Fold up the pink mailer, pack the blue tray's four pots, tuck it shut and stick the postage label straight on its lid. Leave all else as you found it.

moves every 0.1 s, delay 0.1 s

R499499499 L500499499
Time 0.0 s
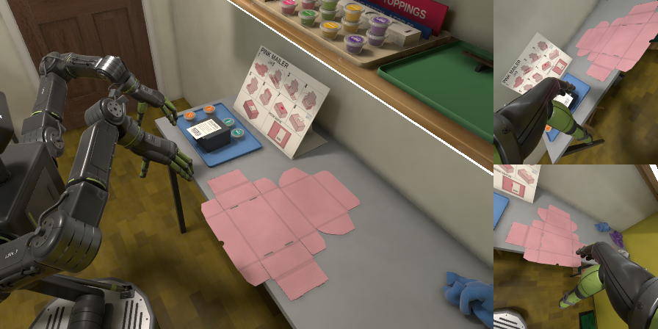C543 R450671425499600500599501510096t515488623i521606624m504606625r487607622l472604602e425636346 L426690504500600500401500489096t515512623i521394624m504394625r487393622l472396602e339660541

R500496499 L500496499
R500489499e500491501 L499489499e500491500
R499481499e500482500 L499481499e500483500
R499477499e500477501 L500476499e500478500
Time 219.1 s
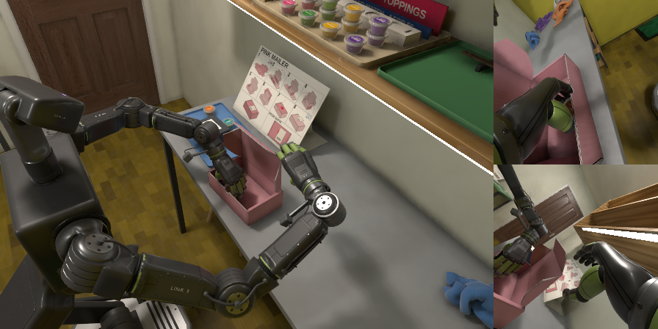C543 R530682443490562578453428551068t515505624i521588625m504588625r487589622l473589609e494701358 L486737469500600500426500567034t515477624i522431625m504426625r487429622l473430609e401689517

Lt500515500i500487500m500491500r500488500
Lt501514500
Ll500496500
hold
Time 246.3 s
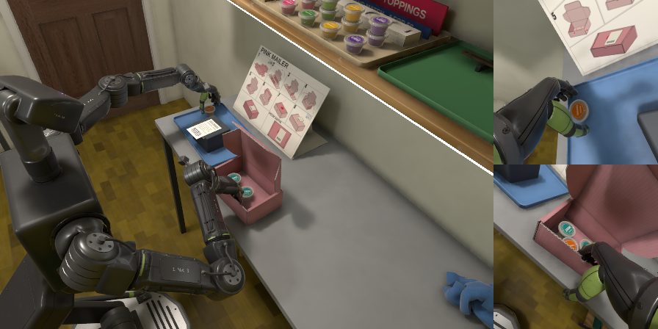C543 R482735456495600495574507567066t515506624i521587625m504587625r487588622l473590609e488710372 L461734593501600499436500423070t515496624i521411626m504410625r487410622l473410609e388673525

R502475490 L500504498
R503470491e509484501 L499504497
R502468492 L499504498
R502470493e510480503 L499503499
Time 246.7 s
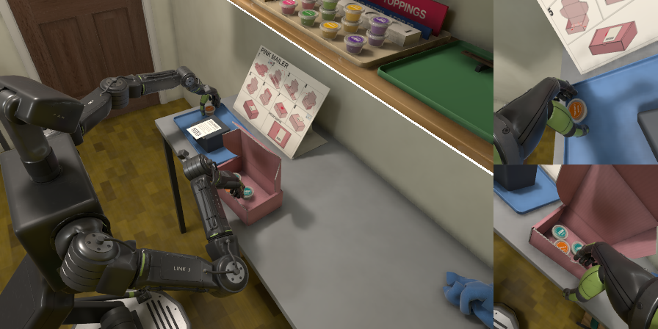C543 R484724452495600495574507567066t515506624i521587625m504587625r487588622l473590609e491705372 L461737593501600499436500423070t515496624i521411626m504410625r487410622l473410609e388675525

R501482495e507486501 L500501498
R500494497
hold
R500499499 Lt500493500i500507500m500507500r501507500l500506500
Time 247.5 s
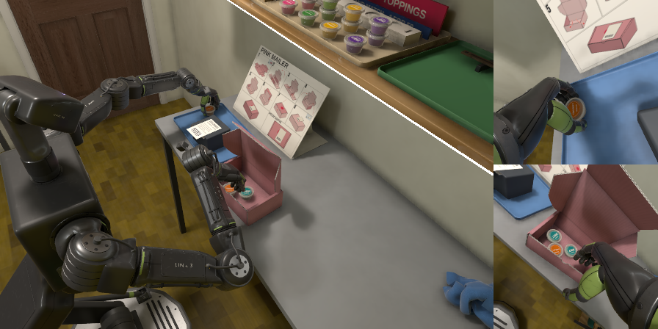C543 R484718451495600495574507567066t515506624i521587625m504587625r487588622l473590609e493701372 L461738593501600499436500423043t515483625i521424626m504424625r488424622l473423609e389675525

Lt500498500i500506500m500505500r500505500l500504500
Li500502499m500501499r500505500l500504500
Lt501496499i500504499m500502499r500504500
Lt501489497i500505498m500502499
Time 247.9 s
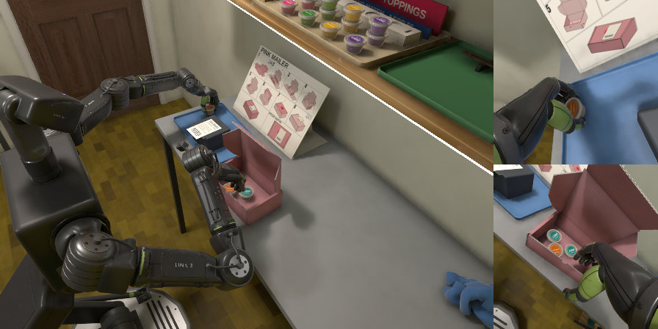C543 R484718451495600495574507567066t515506624i521587625m504587625r487588622l473590609e493701372 L461738593501600499436500423037t515480625i521429625m504427625r488430622l473428609e389675525

Lt500494499i500502500m500501500
Lt500498500r500503499
Lt499498500m501502500
Li500502499
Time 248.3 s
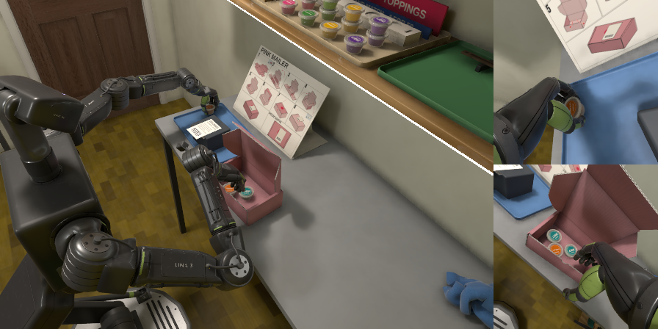C543 R484718451495600495574507567066t515506624i521587625m504587625r487588622l473590609e493701372 L461738593501600499436500423033t516478624i521431625m504428625r487432621l473429609e389675525

Lt500492498i500506499m500505499r500501500l500504500
hold
Lt500492499m500505499
Lt500491499r500502500
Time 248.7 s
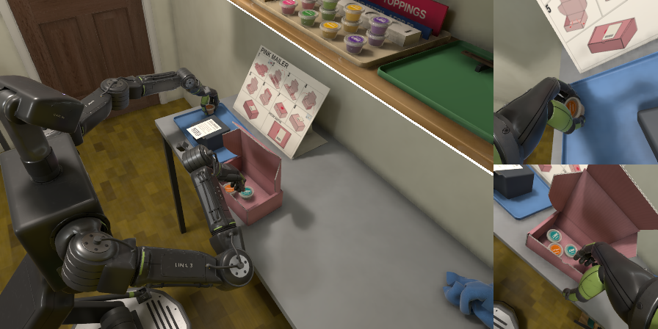C543 R484718451495600495574507567066t515506624i521587625m504587625r487588622l473590609e493701372 L461738593501600499436500423031t515477624i521433625m504429625r487432622l473433609e389675525

L500498498
R499498498 L500498497t500490498m500505499l500501500
hold
Lt500491498r500502499
R500499499
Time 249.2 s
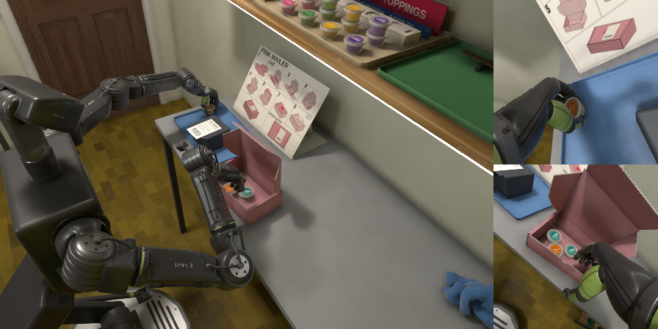C543 R484718451495600495574507567066t515506624i521587625m504587625r487588622l473590609e493701372 L461738592501600499436500423031t516477624i521433625m504429625r487432622l473434609e388675525

Rm500501500 Lt499492499
R502496497502497499500t500499500i500501500r500501500l500501500 L499486498
R506491494506492497500 L499469498
R508488492508489495500 L497457495r501501500e490478504
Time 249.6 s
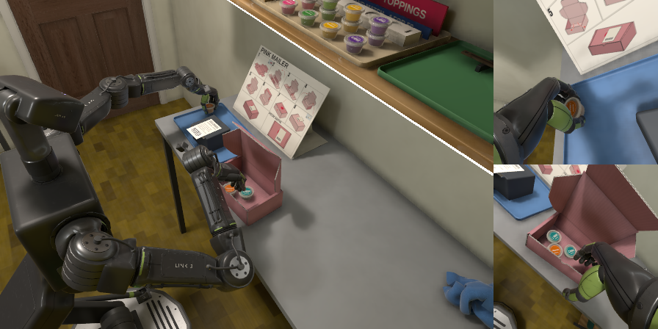C543 R485716451497600499570503571067t515505624i521588625m504588625r487589622l473590609e494701369 L461732593501600499436500423031t515478624i521433625m504429625r487433621l473434609e387672526

R509487491508489495500 L493455490500501500500t500492499i499503500e484475505
R508488492508489495500 L485461481500504500500
R508489493508489495500 L476470470500507500500t500493499m501504499r500501500
R508488493508490495500 L471474463500509500500t500494499i500502499
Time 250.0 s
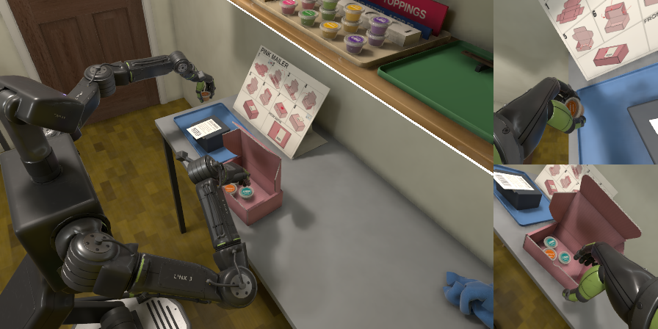C543 R489712448503600509559491581068t515505624i521588625m504588625r487589622l473590609e495701360 L457717586502600499433500426032t515478624i521433625m504429625r488432622l473434609e378664528

R509488492508490496500 L470476458500510501500t500495499m500503499
R510489491508489496500 L474477452500510501500t500496499
R510489491508489495500 L482480448499510500500t500495499
R510489492508489495500 L492484445499510500500t500492499i500503500m501504499
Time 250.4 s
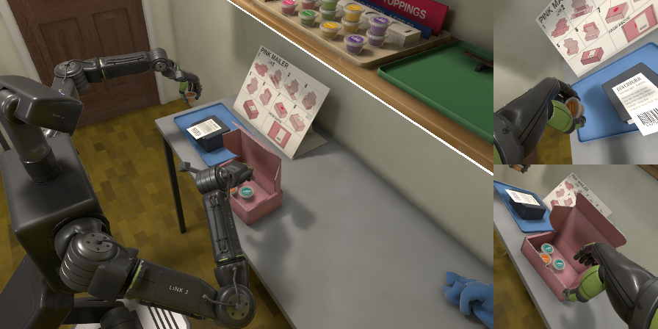C543 R493707446507597522544477587068t515505624i521588625m504588625r487589622l473590609e494700349 L445707567502600500423501437032t515478624i521433625m504429625r488432622l473434609e355661528

R510488492508488495500 L503490443499509501500t500490499i500504500e491495498
R510489492508489495500 L511495443499507501500t500490498i500504499m500505499
R510489492508489495500 L516497443500507500500l500501500
R510489492508489496500 L518498443500507500500t500493499
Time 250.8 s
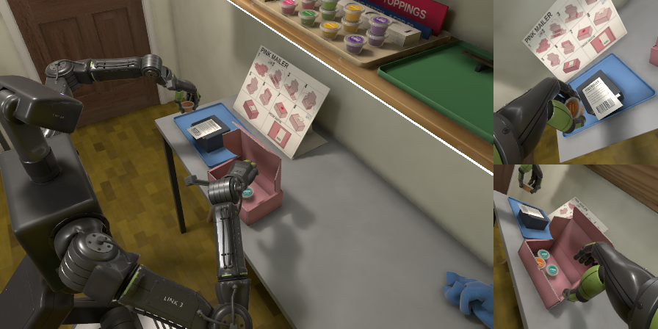C543 R498702443509593537523462590068t515505624i521588625m504588625r487589622l473590609e492699336 L448704539501600499415501448031t515477624i521433625m504429625r488432622l473434609e351659528

R510488492508489496500 L519498443500507500500t500494499i500503500
R510489492508489495500 L518498444499507501500e525489501
R510490493508489495500 L518498444499506500500
R510490494508489495500 L518497444500506500500t500494499m501504499
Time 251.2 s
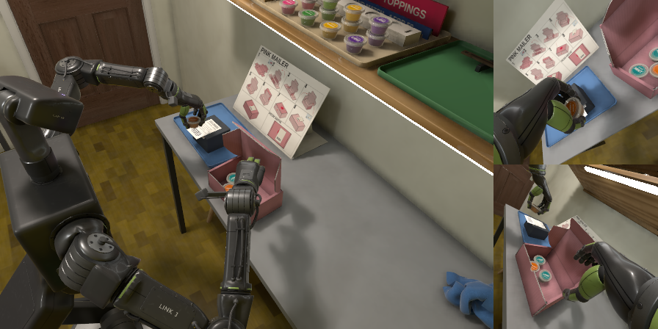C543 R502697441508588547507452587068t515505624i521588625m504588625r487589622l473590609e491698330 L455703518501600499410500456031t515478624i521433625m503430625r488432622l473435609e358657528

R511490495508489495500 L518498443500507500500t500495499i499502499
R512491495508489495500 L520499445500507500500e540489495
R512490496508489495500 L523501446500507500500e545490492
R514490498508489495500 L527504449500506500500t500493499e548493489
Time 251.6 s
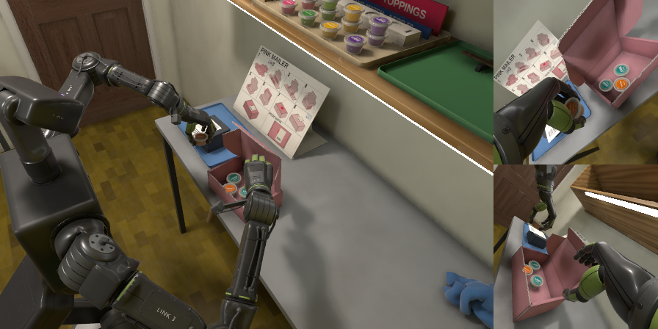C543 R507693440505581559489442580068t515505624i521588625m504588625r487589622l473590609e489698327 L464703494500600499406500465032t515478624i521433625m504430625r488432622l473435609e374653527

R518489499508489495500 L532508453t500492499i500503500e553497484
R521488500507489495500 L537510458499501499500t500491499e554500479
R522488502507490495500 L541513463m500505499e552502475
R522488504507490496500 L543515466t500493499i500503499
